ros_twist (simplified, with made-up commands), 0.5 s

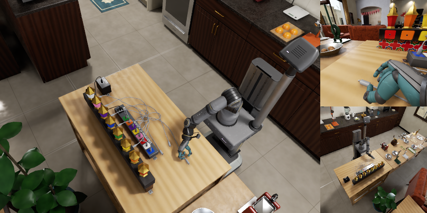R 480 81 25, 1 68 -73, 99 -8 -7, 14, tips 14 21 91, 14 58 92, 5 37 63. Base. Camera 1064 494 1444, -38 -47 -80, -82 57 5

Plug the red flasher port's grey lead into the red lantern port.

twist: {linear: {x: 0.000, y: 0.021, z: -0.041}, angular: {x: 0.02, y: 0.01, z: -0.01}}
gripper: {position: 0.014}
thumb: {thumb_x: 0.000, thumb_y: 0.000, thumb_z: 0.000}
index: {index_x: 0.000, index_y: 0.000, index_z: 0.000}
middle: {middle_x: 0.000, middle_y: 0.000, middle_z: 0.000}
cmd_vel: {linear: {x: 0.000, y: 0.000}, angular: {z: 0.000}}
